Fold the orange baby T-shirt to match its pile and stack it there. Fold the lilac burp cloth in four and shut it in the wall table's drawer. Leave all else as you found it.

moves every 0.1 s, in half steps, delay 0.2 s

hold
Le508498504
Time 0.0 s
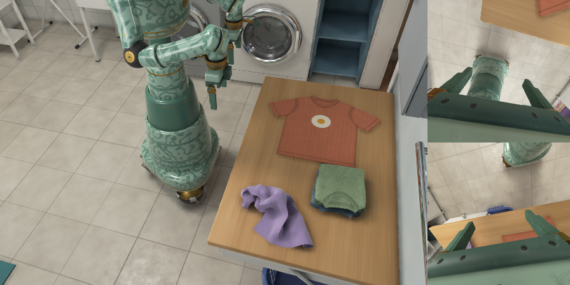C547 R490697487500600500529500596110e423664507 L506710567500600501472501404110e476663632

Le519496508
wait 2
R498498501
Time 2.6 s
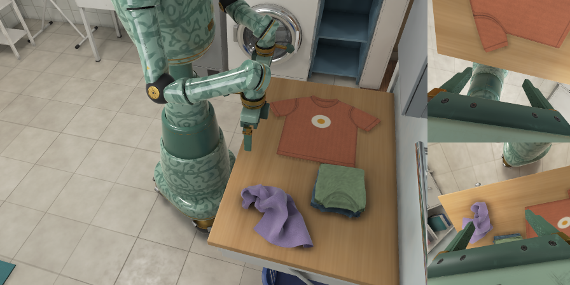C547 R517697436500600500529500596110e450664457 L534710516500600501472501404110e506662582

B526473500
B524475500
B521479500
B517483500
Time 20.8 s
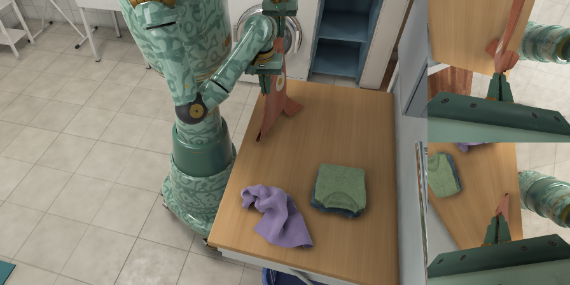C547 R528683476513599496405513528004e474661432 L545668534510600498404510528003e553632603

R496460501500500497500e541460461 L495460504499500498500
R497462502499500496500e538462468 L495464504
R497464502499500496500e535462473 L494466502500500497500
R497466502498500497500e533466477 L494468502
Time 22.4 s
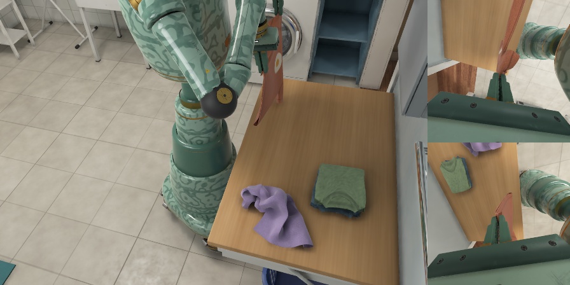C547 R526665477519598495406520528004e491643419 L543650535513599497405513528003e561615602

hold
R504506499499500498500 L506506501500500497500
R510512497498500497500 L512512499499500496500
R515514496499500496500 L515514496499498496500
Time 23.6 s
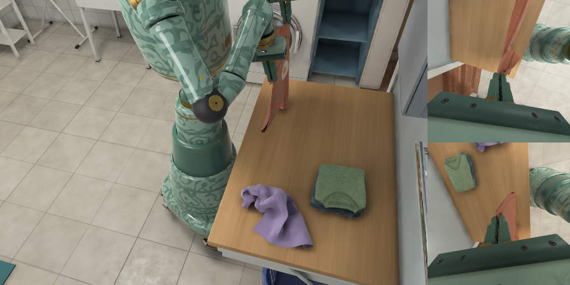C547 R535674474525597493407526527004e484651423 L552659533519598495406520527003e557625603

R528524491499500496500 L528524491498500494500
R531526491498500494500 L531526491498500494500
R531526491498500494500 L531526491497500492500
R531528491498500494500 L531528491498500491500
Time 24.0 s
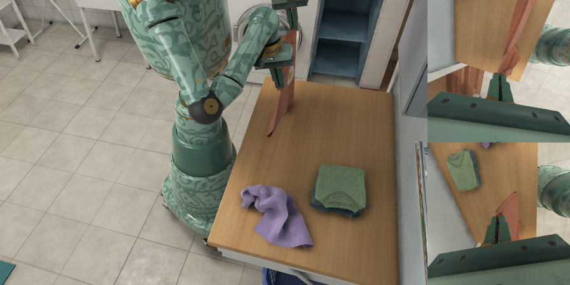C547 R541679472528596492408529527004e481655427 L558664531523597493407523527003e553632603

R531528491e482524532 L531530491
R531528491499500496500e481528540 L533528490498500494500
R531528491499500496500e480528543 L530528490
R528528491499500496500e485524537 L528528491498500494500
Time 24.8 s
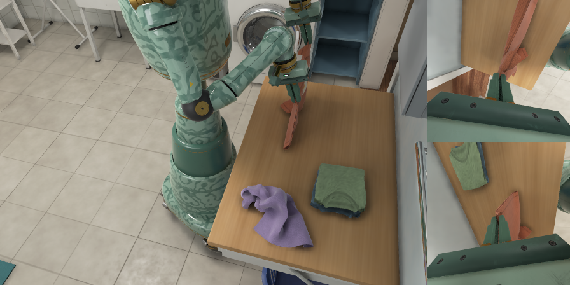C547 R554691469532594491410534527004e475664441 L571676527529595492408530527003e546643600

R522520493499500496500 L522520493496500495500
R521518494499500496500 L519518492498500497500
R518518497 L518518494499500496500
R515518496 L516516495
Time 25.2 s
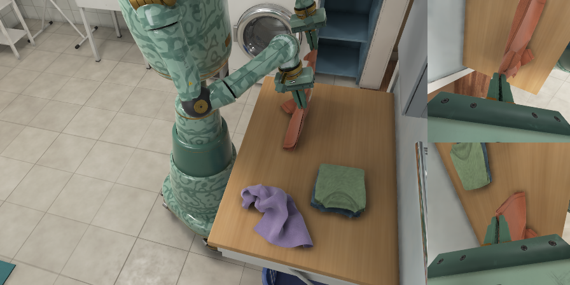C547 R558696467534593490410536526004e475666446 L576681526531595491409532526003e544645599

R514516495500500497500 L515516496
R514516495 L515516496499500498500
R514514495498500497500 L512514496e492510496
R509508498 L508508497499500498500
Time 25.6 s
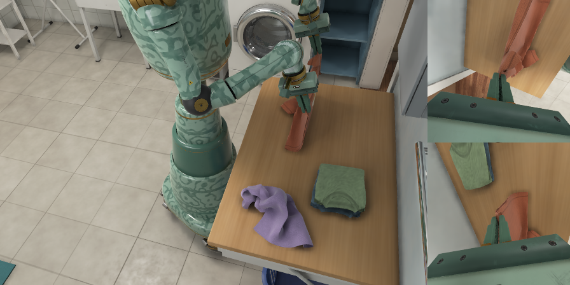C547 R562700466535593490411537526004e475667449 L579685525532594491410534526003e543646598

hold
hold
hold
hold
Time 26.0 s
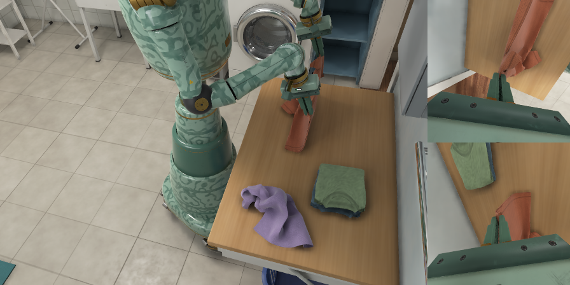C547 R563701466536593489411538526004e475667450 L580686524533594490410534526003e543647598

hold
hold
hold
hold
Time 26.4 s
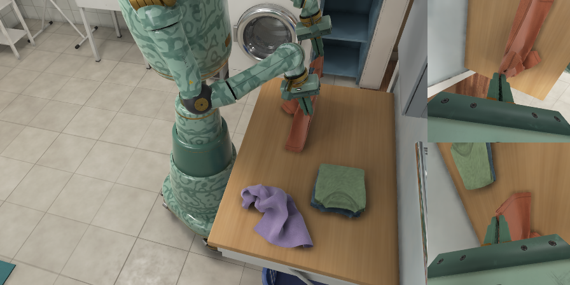C547 R563701466536593489411538526004e475667450 L580686524533594490410534526003e543647598

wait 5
R500498500 L498498501
Re504502492
Re507508489 L500498500e506508501
R499498498e507514489 Le507512499
Re510518490 Le509516498
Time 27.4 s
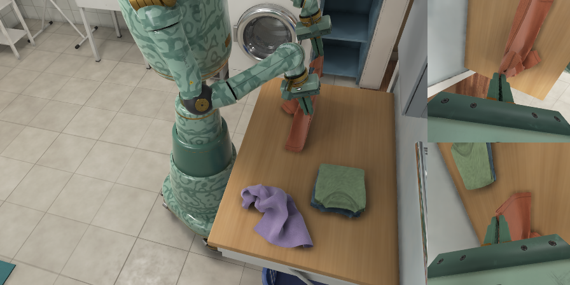C547 R563701466536593489411538526004e476667448 L580686524533594490410534526003e543648598

R500498500e513520487 Le510518500
Re515524486 Le514520499
R500498500e518526484 L500496500e516522498
Re520528480 Le518524497
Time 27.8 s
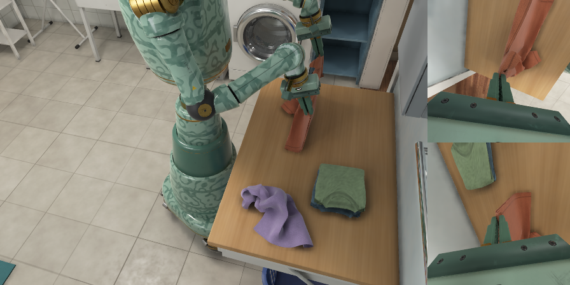C547 R563701466536593489411538526004e478672446 L580686524533594490410535526003e545652597

Re523528477 Le520524497
Re524528476 Le523524497
Re527528476 Le523520497
Re527526476 Le526518498
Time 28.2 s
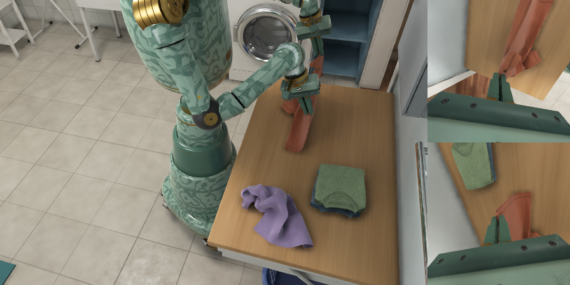C547 R563701466536592489411538526004e482678441 L580685524533594490410535526003e549657597

Re529524475 Le526516498
Re529522475 Le527514499
Re530520474 L498500501e527512499
Re532518473 Le527508499
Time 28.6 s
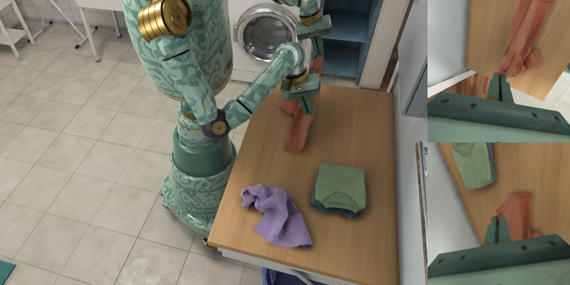C547 R563700466536592489411538526004e488683436 L580685524533594490410535526003e555660596

Re533516474 Le530506500
R500500500e535514473 Le530504500
Re533512474 L500500500e527504499
Re527508479 Le522502498
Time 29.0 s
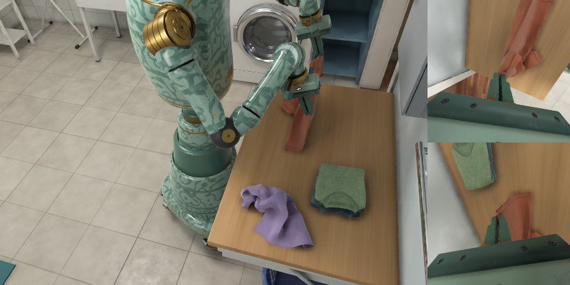C547 R563700466537592489411538526004e495687431 L580685524533594490410535526003e561662596

R500500500e521506484 L500500500e517500499
Re516504488 Le513500500
R498502501501500502500e513504490 Le510502500
Re508502494
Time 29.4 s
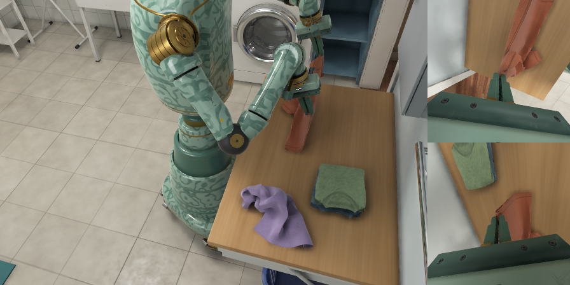C547 R563701466536593489411538526004e500688427 L580686524533594490410535526003e565662596

hold
hold
hold
hold
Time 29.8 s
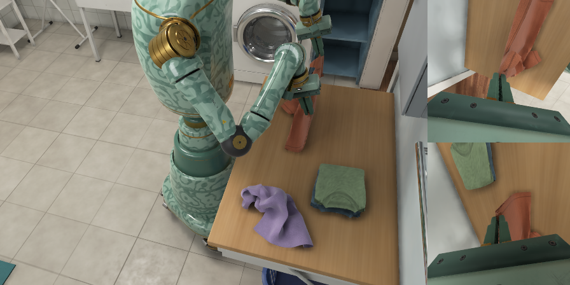C547 R563701466536593489411537526004e501688426 L580686524533594490410535526003e565662596

hold
R506506498 L506506498
R512512496 L513512497e499506498
R516516495 L519514495500500497500e500504500
R518516494 L521514494e499506498
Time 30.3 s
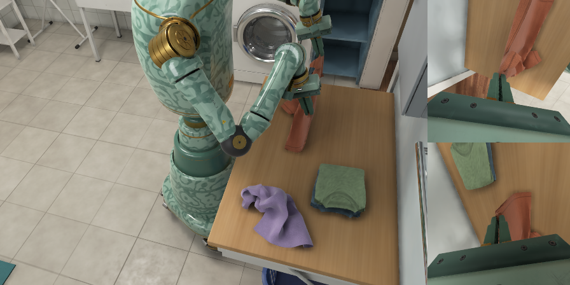C547 R564701466536593489411537526004e501689427 L581686524533594490410534526003e565663596

R518516494 L519514492
R521520494 L519516492
R522520493 L524518492499500498500
R525522493 L527520492
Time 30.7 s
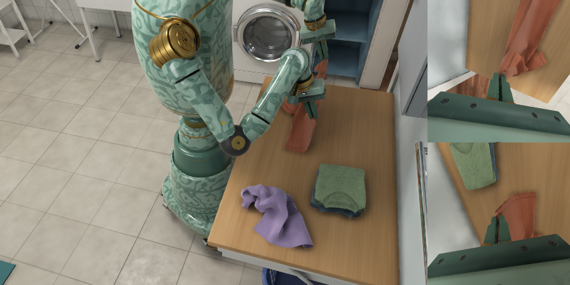C547 R568705464536593489411537526004e500692431 L586690523534594491410535526003e565665594

R525524493 L529524492499500496500
R527526492 L528524491
R528528491 L530526490
R531528491 L531526491
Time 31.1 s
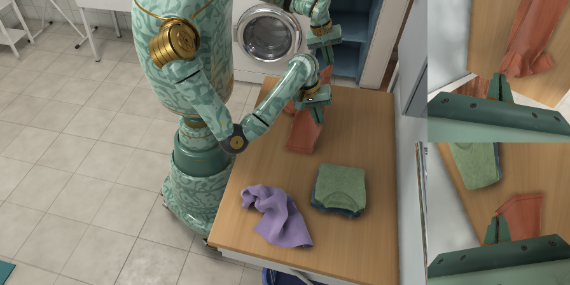C547 R573710463535593489411537526004e499695436 L592694521535593490411536526003e563670592

R531528491e498516540 L533528490498502497500
R531530491e498516542 L533528490499502496500
R531530491499500496500e497516545 L531528491499500496500
R530528490e498514547 L531528491499500496500
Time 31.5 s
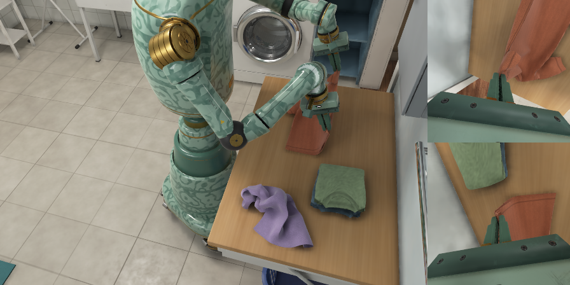C547 R580717461535593490411537526004e499698444 L598701519535593489411537527003e561674589

R528528491498500497500 L529530492499500496500
R528526491498500497500 L527528492
R527524492498500494500 L524526492498500497500
R524524492 L524524492498500497500
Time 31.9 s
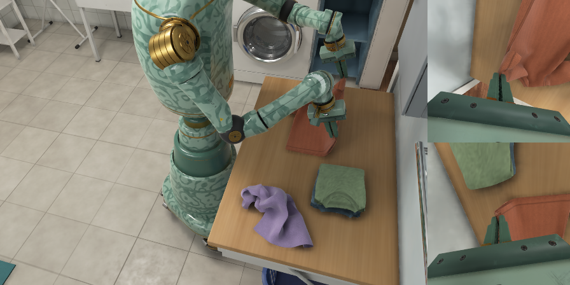C547 R586723459537592489411538526004e500700452 L605707517537592490412539527003e559677587

R521522491 L521522494499500496500
R521518494498500497500 L518520494499500496500
R519516495 L518520494
R516516495500500497500 L516518495
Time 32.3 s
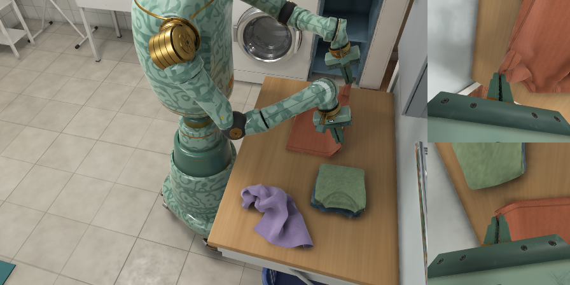C547 R592728457539592489412540526004e501700455 L610712515539591489412541526003e559678585

R515514496500500497500 L515516496498500497500
R514512495 L512514496
R508506497 L506508498
hold
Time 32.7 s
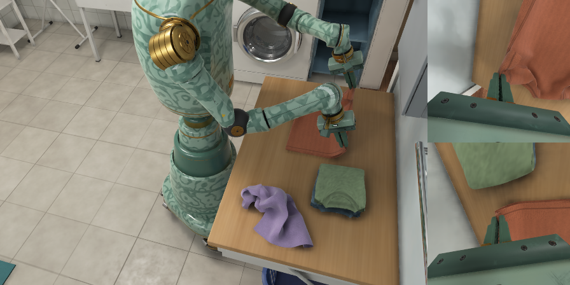C547 R595732456540591488413542525004e503699457 L614716514540591488413542526003e558679584

R498500501 L500498500
hold
hold
R500498500
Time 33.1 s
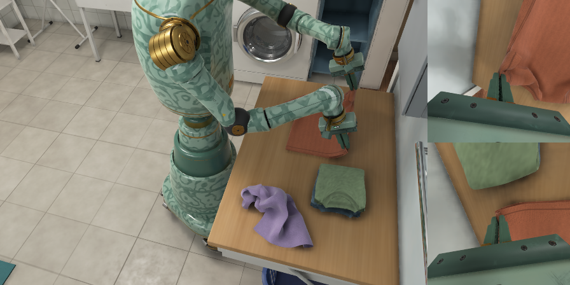C547 R596732456540591488413542525004e503699457 L614717514541591488413542526003e558679583

R502500499 L502502499502500499500
R504504499 L508508497
R506510498 L513512497
R508512497499502498500 L513514497
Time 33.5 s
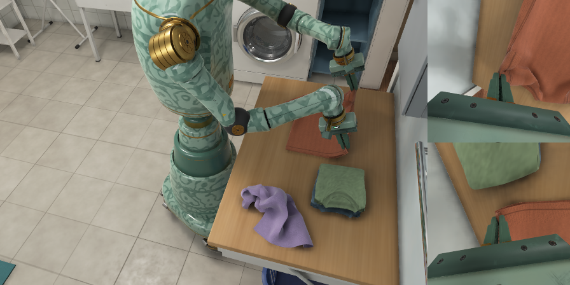C547 R596733456540591488413542525004e503699457 L615718514541591488413543526003e558679583

R508512497 L512516499
R508512497 L510518497
R506510498 L509518498
R506510498 L506518498
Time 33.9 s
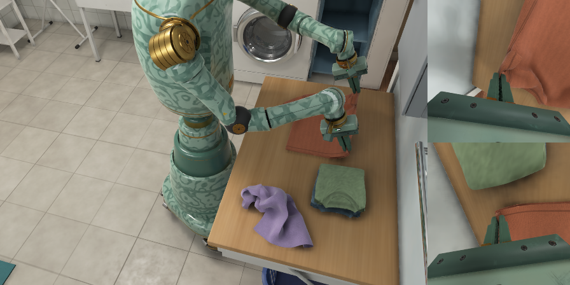C547 R598736455541590487413543526004e504698459 L618721513541591489413542526003e558679581

R504510499 L502518499
R501508502501500502500 L500518500501500502500
R498508501502500503500 L494516502501500504500
R497506500501500504500e507496509 L484514505501500504500
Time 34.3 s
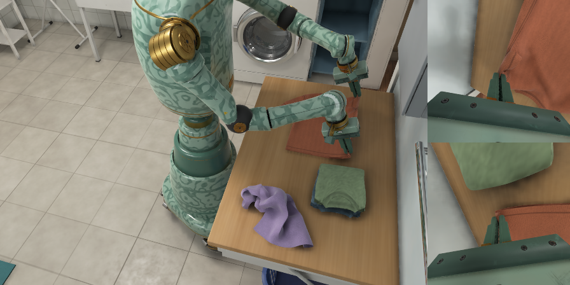C547 R599738455540591488413542526004e505698459 L619726513540591489413542526003e558680580

R497506500502500506500e508496514 L475516510502500506500
R496504501502500506500e508494514 L470518510502500506500
R494506502501500507500e507494509 L467518510502500509500
R493506501501500507500 L466516509502500509500
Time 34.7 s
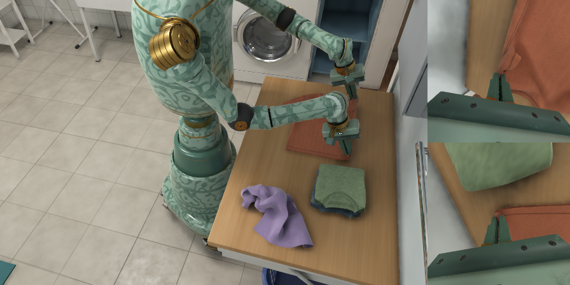C547 R599739455537592489411538526004e506697462 L614729514537592490411538526003e556681581

R493504501503500508500 L469518509502500509500
R494504502503500508500 L472518509503500508500
R494504502502500509500 L473518508505500509500
R494504502502500509500 L475518507503500510500
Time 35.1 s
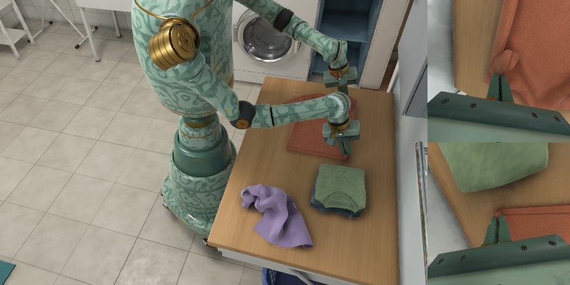C547 R598741455531594491409533527004e507696462 L608733516531595491409532527003e554684583

R494502502502500506500 L478516507503500510500
R494504502502500506500 L481514508502500509500
R494502502502500506500 L481514508503500508500
R494502502502500506500 L481514505503500508500
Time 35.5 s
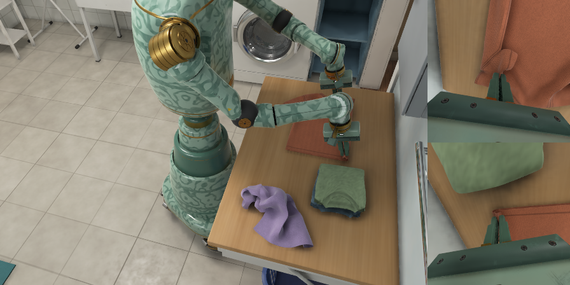C547 R597742456527596492408528527004e509695461 L603737518525597493407525528003e553685584

R496502501502500506500 L482512503502500506500
R496502501 L485512504502500506500
R496500501501500504500 L486510505502500506500
R494500502501500504500 L486510505502500506500
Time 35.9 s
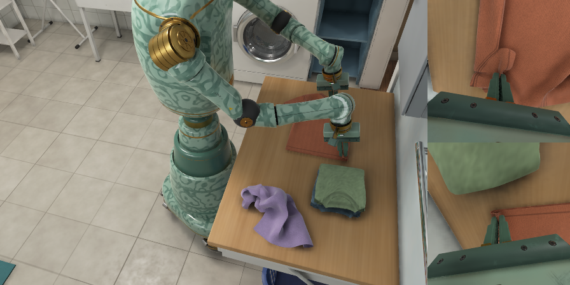C547 R596742456523597493407524528004e510694461 L600739519520598495406521528003e553686584

R497500500501500504500 L490508503501500504500
hold
hold
hold
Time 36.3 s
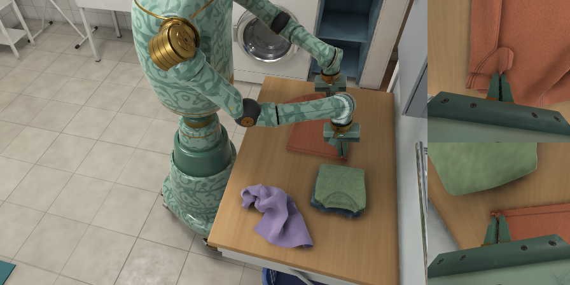C547 R595743456520598494406521528004e511693461 L598741519517598496406518528003e552686584

R498498501
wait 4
R497500502502500503500 L494500502500500503500
R494502502502500506500 L490502503502500506500
R491502502502502509500 L485506504502500509500
R490502503503502510500 L484506505503500510500
